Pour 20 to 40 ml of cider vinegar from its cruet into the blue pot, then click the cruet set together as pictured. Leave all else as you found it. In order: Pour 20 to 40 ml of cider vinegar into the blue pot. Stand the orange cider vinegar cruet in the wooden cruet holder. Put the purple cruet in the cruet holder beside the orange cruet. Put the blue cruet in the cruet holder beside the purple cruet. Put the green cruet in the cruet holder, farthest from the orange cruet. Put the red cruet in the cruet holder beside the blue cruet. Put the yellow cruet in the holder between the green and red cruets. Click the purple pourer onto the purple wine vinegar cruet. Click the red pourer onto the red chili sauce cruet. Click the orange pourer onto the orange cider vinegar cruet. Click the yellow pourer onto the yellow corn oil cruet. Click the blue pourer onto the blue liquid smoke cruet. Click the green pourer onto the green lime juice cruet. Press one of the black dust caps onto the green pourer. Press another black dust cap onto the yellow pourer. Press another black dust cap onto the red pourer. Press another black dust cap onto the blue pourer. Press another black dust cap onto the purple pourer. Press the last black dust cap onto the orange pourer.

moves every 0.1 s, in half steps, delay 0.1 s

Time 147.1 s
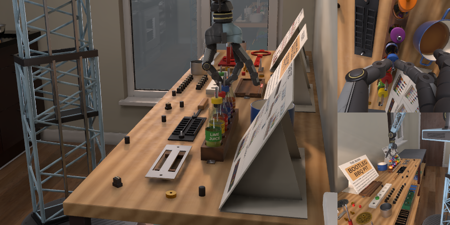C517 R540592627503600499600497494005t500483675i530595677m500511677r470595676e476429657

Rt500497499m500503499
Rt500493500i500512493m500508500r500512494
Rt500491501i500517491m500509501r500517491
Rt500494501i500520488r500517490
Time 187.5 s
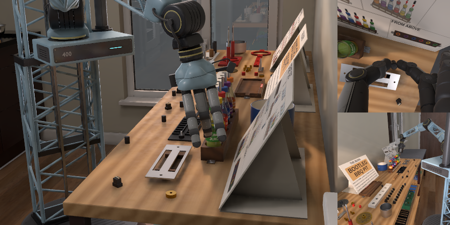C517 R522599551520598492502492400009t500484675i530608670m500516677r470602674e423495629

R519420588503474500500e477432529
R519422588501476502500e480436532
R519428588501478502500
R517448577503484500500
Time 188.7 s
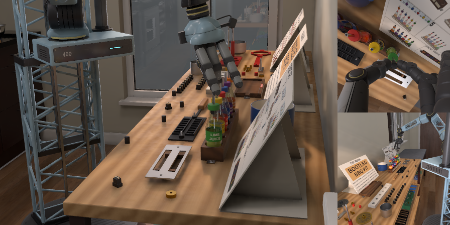C517 R527581581521598498526493404009t500484675i530608670m500516677r470601674e418477638

R507510496499500498500
R505514496
R500514497
R497514497
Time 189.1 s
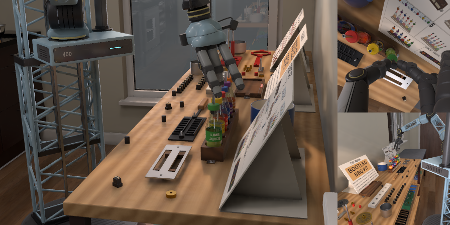C517 R528583580521598498526492404009t500484675i530608670m500516677r470601674e419479637

R497512500
R497508500
hold
R500500500
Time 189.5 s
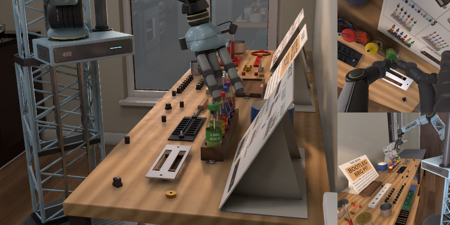C517 R528586580521598498526492404009t500484675i530608670m500516677r470601674e419479637

hold
R501502502t500511495m500481492r500499500
R501512502t500504499m500494498e498510494
R501522502t500499500m500501500r500501500
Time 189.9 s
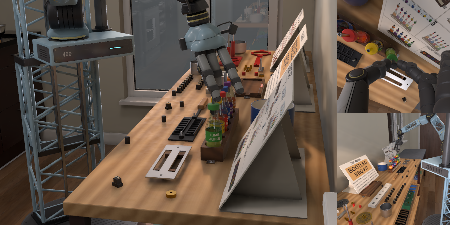C517 R528586580521598498526492404009t500484675i530608670m500516677r470600674e419480636

R500520500r500501500
Rt500499500
Rt500499500m500501500
Rt500496500m500503500
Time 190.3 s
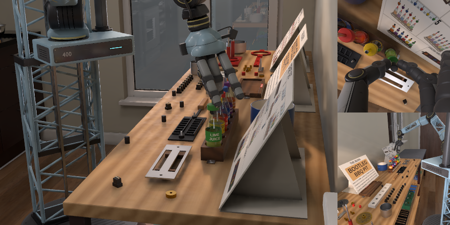C517 R528589580521598498526492404011t500482675i530608670m500517677r470601674e419481635

Rm500503500
hold
Rt500498500i500502499r500503498
R500496500t500501501i500516487m500500501r500524483
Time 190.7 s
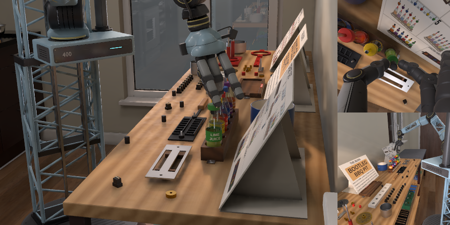C517 R528589580521598498526492404018t500479675i530608670m500520677r470601674e419481635

R500478500t500504501m500497501
R500462500500500503500
R500466500499500511500t500505500m500495500
R503486500497500521500t500506500m500494500
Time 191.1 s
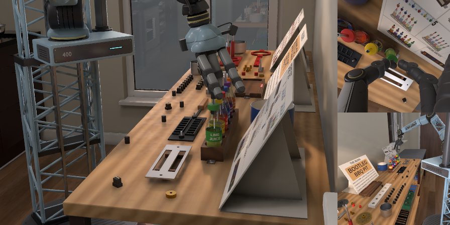C517 R528584580520598498526492404013t500482676i530620661m500518678r470623658e421479637

R506496498497500528500t500506500m500494500
R504498499497500528500t500505500m500494500
R502502499497500518500t500506500m500494500
R500510500t500501499m500498499
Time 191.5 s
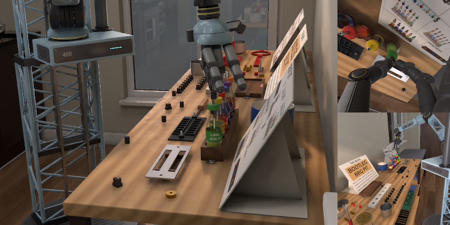C517 R528583579503600496527495404000t500488676i530621661m500511678r470624657e432480640

R497518500t500511495i500502498m500483492r500497502
R500526500t500525486i500499500m500463477r500494505e502514490
R500532500t500537476i500496503m500447458r500493506e501516489
R499540498t500539474i500494504m500444453r500492506e504518489
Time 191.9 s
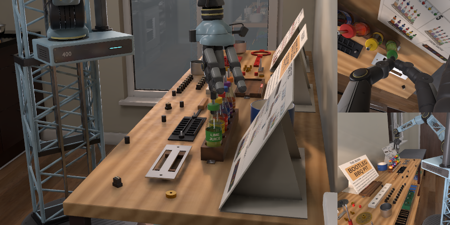C517 R528584579502600495527494404000t500491674i530617663m500509677r470621660e432481639

R500540497i500495503r500492506e504516492
R500540497t500538474i500497502r500492506
Rr500492505
Ri500502499r500492505
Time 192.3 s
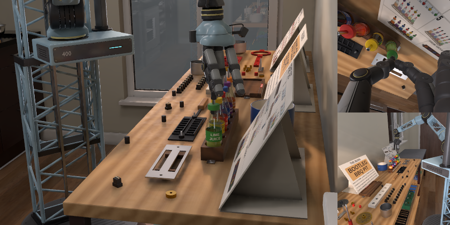C517 R528584579502600495527494404000t500492674i530606671m500509677r470612667e432481639

R500538497i500505497m500445454r500493504
R500522497t500527483m500456469r500502499
R499506498t500510495i500509493m500479490r500513492
R490496503501498502500t500493501i500515488m500504500r500516489
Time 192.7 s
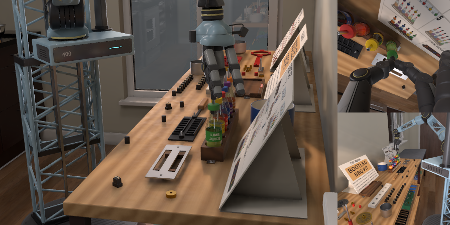C517 R528584579502600495527495404000t500491674i530609670m500509677r470607670e432480639

R476490512t500487502i500515488m500511501r500514489
R454500523500498500500t500485502i500513489m500514501r500509492
R434520534500496500500t500486501i500508493m500514501e442462509
R415542545500494500500e430462509
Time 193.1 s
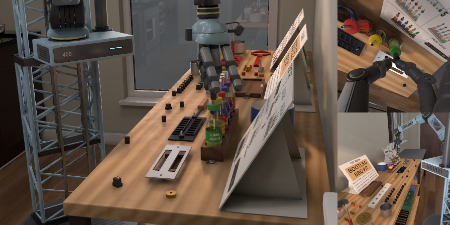C517 R522584582501600495529495404016t500480676i530622660m500519678r470623658e425475641

R402554550499492498500m500504500e425460513
R395560556499492498500i500502498e426464514
R395562556500492500500e432468515
R396564553500490500500e439474514
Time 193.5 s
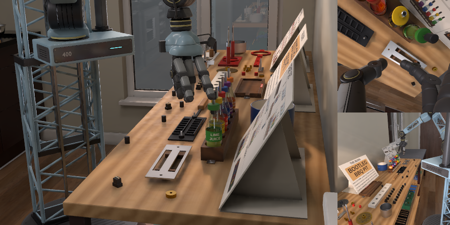C517 R502595593502600494534493406028t500473676i530624658m500525678r470625657e410467644

R396564553500490500500i500502498e443478513
R397564554500490500500e446480513
R397564554500492500500e453484513
R400564552500492500500i500503497e461488512
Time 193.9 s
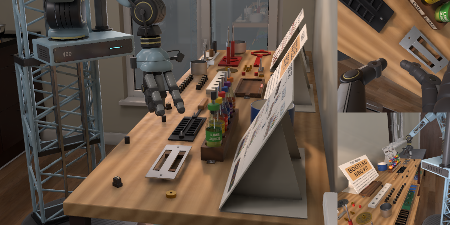C517 R481608604503600493540492409028t500473676i530623659m500525678r470625657e400462647

R407560548501494502500e468492508
R433554535501496502500e483500498
R461542522e495506494
R484524508
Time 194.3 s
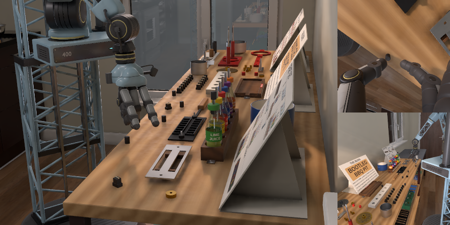C517 R465620612503600493544492410028t500473676i530622659m500525678r470625657e395462648

R494510502
hold
hold
R500512500
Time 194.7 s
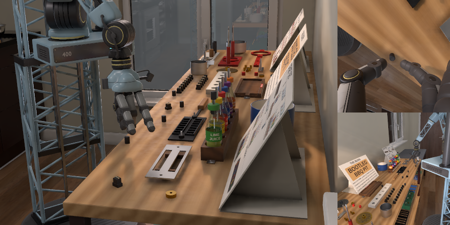C517 R463622613503600493544493410028t500473676i530622659m500525678r470625657e396462647

R498526501t500502500i500502498m500498500
R498534501t500505500m500495500
R500532500
R500528500t500505500i500503497m500495500
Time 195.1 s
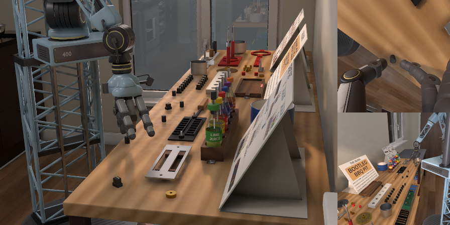C517 R463627613503600493544493410023t500475676i530621660m500522678r470625657e398465645

R500524500t500505500m500495500
R500516500t500505500m500495500
Rt500505500m500495500
Rt500499500m500499500
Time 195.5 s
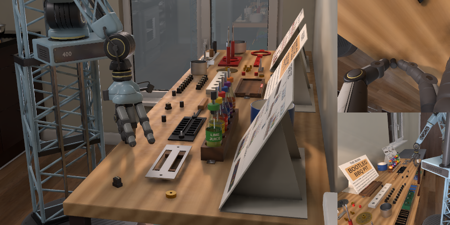C517 R463631613503600494544493410013t500481676i530621660m500517678r470625657e400467643

Rt500505498i500502498m500490496r500497503
R500500497t500511495i500499501m500481491r500494505
R505486496t500517493i500495504m500475488r500493506
R512466490i500493506r500492506e485488510
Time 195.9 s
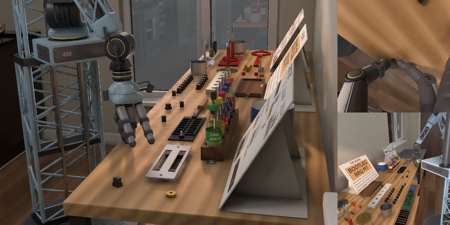C517 R463631613503600494544493410009t500481675i530619662m500514677r470621660e400467644

R526438478i500492506r500492506e480482514
R540420467i500493505r500492506e482482515
R552408457r500492505e489482515
R560402453i500499501r500492505e496486514
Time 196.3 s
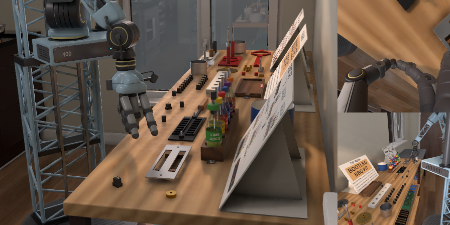C517 R469618608503600493544493410009t500482675i530608670m500514677r470612667e396463647

R561400452r500492505e503488510
R563402453i500501499r500492505e509492508
R567404455r500492505e518496503
R574408457r500493504e528500500
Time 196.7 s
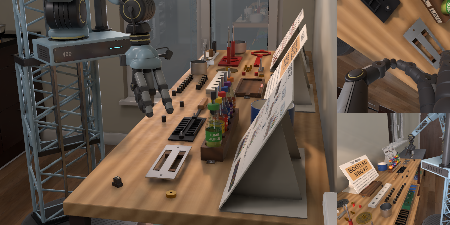C517 R482598598503600493544493410009t500482675i530607671m500514677r470602673e398461649

R586414465i500497502e541504497
R595424473e555510494
R606442487e568516491
R615460501e576522489
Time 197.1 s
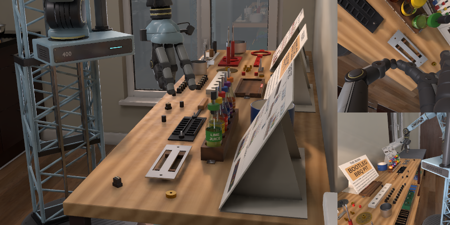C517 R499581591503600494544493410008t500482675i530605672m500514677r470597676e408463647

R621480514e585528490
R620494523e586532491
R606504524e579530495
R585510521e566528495
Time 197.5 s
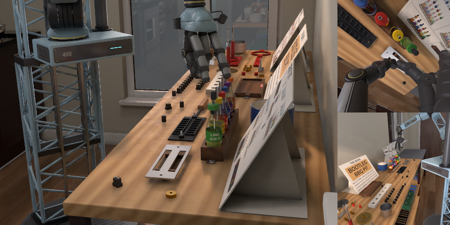C517 R524577595502600494544493410008t500482675i530604673m500514677r470597676e425469645

R551518512
R522526505
R503518500
R500508500
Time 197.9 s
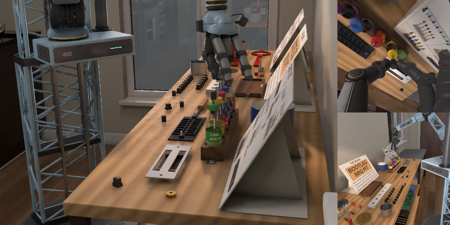C517 R533581597502600494544493410008t500482675i530604673m500514677r470597676e431473645

hold
R500500500
hold
R497504497499500498500
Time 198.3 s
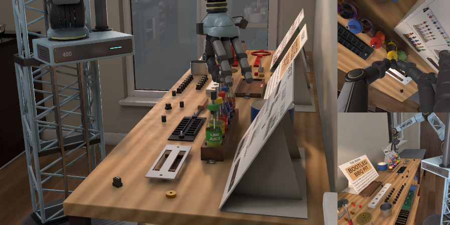C517 R533581597503600493544493410008t500482675i530604673m500514677r470597676e431473645

R496508495
R492514494499500498500
R493514495
R495514497
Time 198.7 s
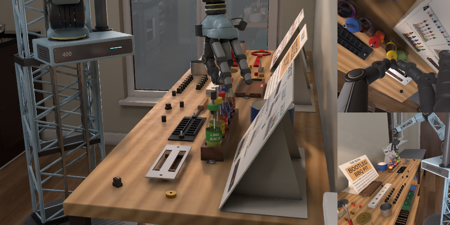C517 R532583596504600493544492411008t500482675i530604673m500514677r470597676e430473644

R496512498
hold
R499504498
hold
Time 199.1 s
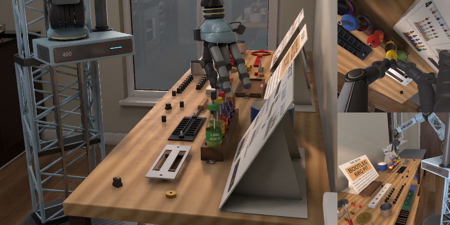C517 R531585595504600492544492411008t500482675i530604673m500514677r470597676e430473644

hold
R501512502t500512496i500501499m500483493
R503522503t500504499i500501500m500494498
R503522503t500499500m500501500
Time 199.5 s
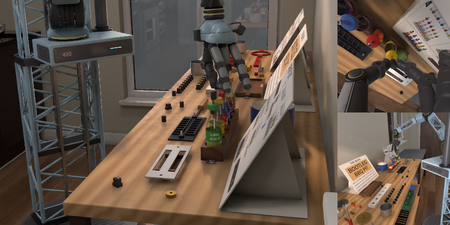C517 R532587595504600493544492411009t500482675i530604672m500514677r470597676e431474643

hold
Rt500499500i500499501
Rt500499500m500500499
Rt500497500m500502500
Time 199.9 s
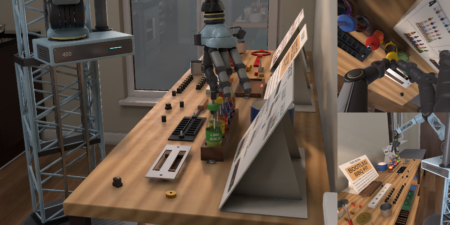C517 R532589596504600493544492411013t500481675i530605672m500517677r470597676e431475643

Rt500496500m500503500
Rt500496499m500503500
Rt500498500i500506496m500503500r500509495
Ri500511492r500516491
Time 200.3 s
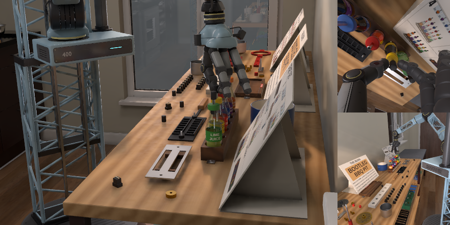C517 R532589596504600493544492411019t500477675i530604673m500519677r470597676e431475643

R499496498t500500501i500520485m500500501r500526482
R499478498t500503501m500497501r500520485
R500462500t500504501e491488505
R500466500501500502500t500505500m500495500
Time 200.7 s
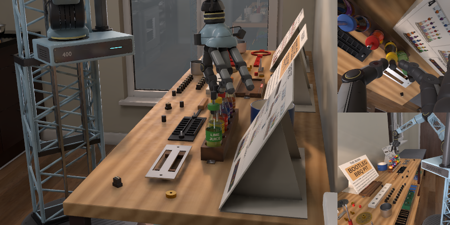C517 R532586595504600492544492411018t500477676i530622659m500519678r470622660e430473644

R499484498504500502500t500505500m500495500
R500498497505500503500t500506500m500495500
Rt500505500m500495500
R499504498t500505500m500495500
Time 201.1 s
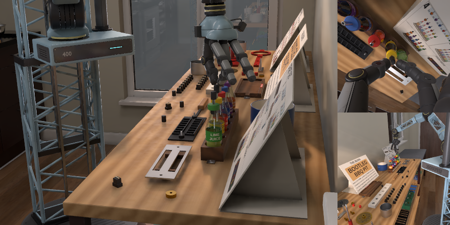C517 R532583595502600495544494410007t500483676i530624657m500514678r470624657e431474643

R499510498t500505500m500495500
R500516500t500505500m500495500
R500522500t500504498m500493497
R500530500t500504498i500497502m500492496r500497502
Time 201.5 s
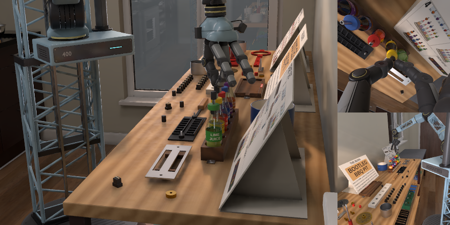C517 R532584595502600495544494410000t500488676i530624657m500510679r470624657e431475643

R500538497i500496504r500496504
R500536497501500502500i500496504r500496504
Ri500497503r500497503
Ri500499500r500499500
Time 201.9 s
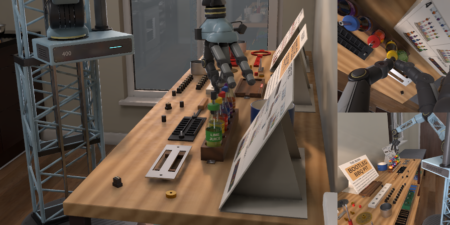C517 R532585595502600495544494410000t500489674i530621660m500511677r470621660e432475643

hold
R500530497t500503500r500502498
R500516497t500499500i500502498m500496499r500505496
R497498500t500497501i500503498m500499500r500509492
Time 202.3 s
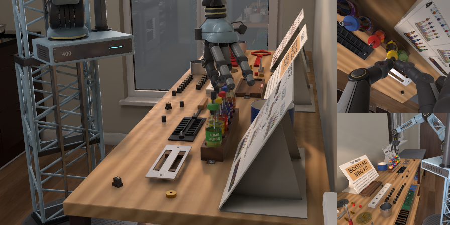C517 R532585595502600495544494410000t500488674i530620660m500511677r470617664e432475643

R486484509500502500500t500492502i500504497m500507501e481484505
R468474524500506500500t500488502m500512501r500505496
R440474544500514500500t500486501m500514501r500504496
R416482562500522500500t500490500r500503497
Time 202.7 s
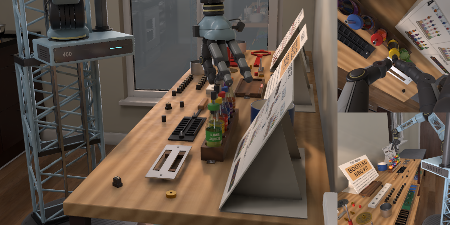C517 R528582598502600495541495409014t500480676i530624657m500518678r470623658e426469646

R403496575500528500500r500501499e434420555
R401504582500532500500t500498500e439424561
R411520590502536499500e456434563
R421534596500538500500e474442563
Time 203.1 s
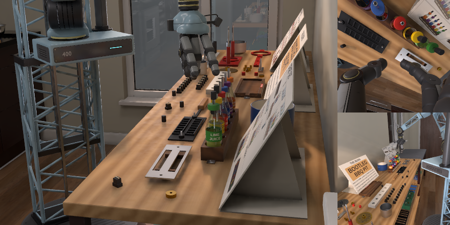C517 R509581613501600494522494403029t500473676i530624657m500525678r470625656e414453659

R438552601500540500500
R452564602501540502500
R468574599501540502500
R477580597500538500500e549492524
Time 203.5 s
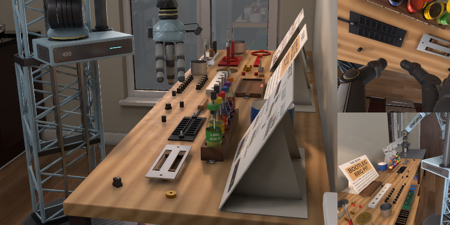C517 R496592633500600493494493400029t500473676i530624657m500525678r470625657e417445669

R484584596500536500500e558502517
R488586595500534500500e570508515
R493582592500528500500e578512516
R495576585500522500500e578514516
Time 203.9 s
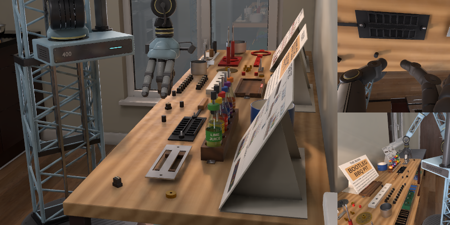C517 R493609653498600493469493405029t500473676i530624657m500525678r470625657e431446673

R494564562500516500500e567518509
R495550538
R497530515500504500500
hold
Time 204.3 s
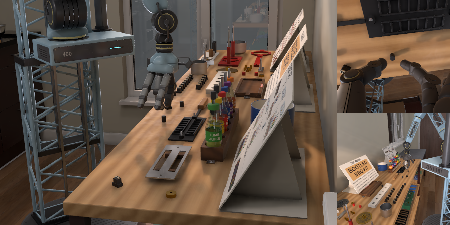C517 R492622664497600493460492409029t500473676i530624657m500525678r470625657e442449674

hold
hold
hold
R497512497
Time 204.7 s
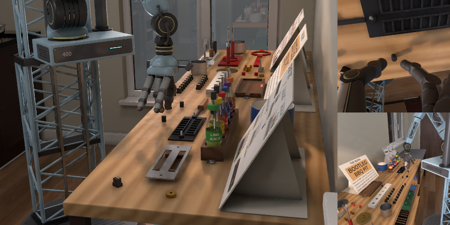C517 R492622664497600493459492409029t500473676i530624657m500525678r470625657e442449674

R493524495t500502500m500498500
R495534494t500505500m500494500
R497532497t500505500
R499530498t500505500m500494500
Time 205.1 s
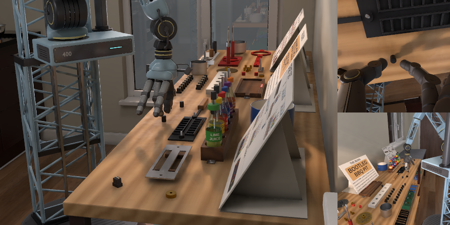C517 R491627663497600493460493409023t500475676i530624657m500522678r470625657e446453672

R500524500t500505500m500494500
R500514500t500505500m500494500
Rt500505500m500494500
Rt500501500m500498499
